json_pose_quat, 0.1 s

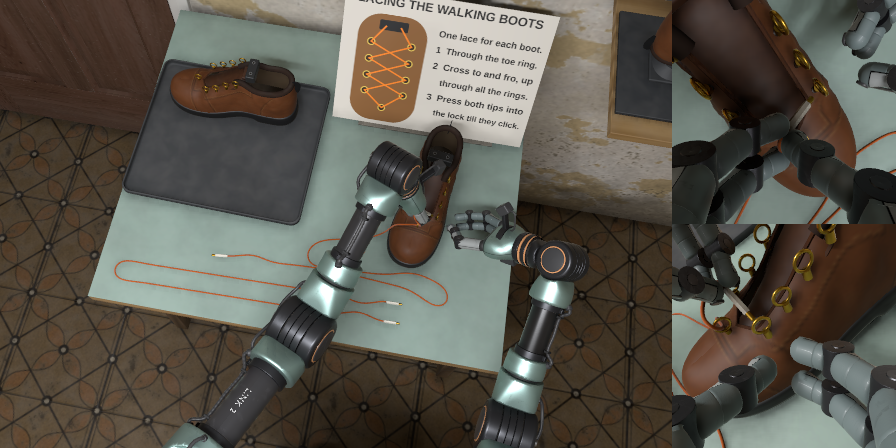R 698 -64 850, 27 78 -57, 82 -49 -29, 8, tips 0 -13 145, 12 12 146, -12 12 146. L 694 25 875, 16 -23 -96, -68 -73 6, 0, tips 0 6 147, 12 -5 148, -12 -3 148. Base. Camera 142 16 2144, 35 11 -93, 32 -95 1
{"right": {"position": [0.698, -0.064, 0.850], "rotation": [0.331, -0.802, -0.378, -0.323], "gripper": 0.008, "thumb": [0.000, -0.013, 0.145], "index": [0.012, 0.012, 0.146], "middle": [-0.012, 0.012, 0.146]}, "left": {"position": [0.694, 0.025, 0.875], "rotation": [0.077, 0.924, -0.356, 0.117], "gripper": 0.000, "thumb": [0.000, 0.006, 0.147], "index": [0.012, -0.005, 0.148], "middle": [-0.012, -0.003, 0.148]}, "base": [0.000, 0.000, 0.000]}

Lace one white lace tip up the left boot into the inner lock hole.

{"right": {"position": [0.698, -0.057, 0.848], "rotation": [0.330, -0.809, -0.369, -0.317], "index": [0.012, 0.011, 0.147]}, "left": {"position": [0.694, 0.024, 0.876], "rotation": [0.094, 0.924, -0.349, 0.126], "thumb": [0.000, 0.000, 0.144], "index": [0.012, 0.001, 0.145], "middle": [-0.012, 0.003, 0.145]}}
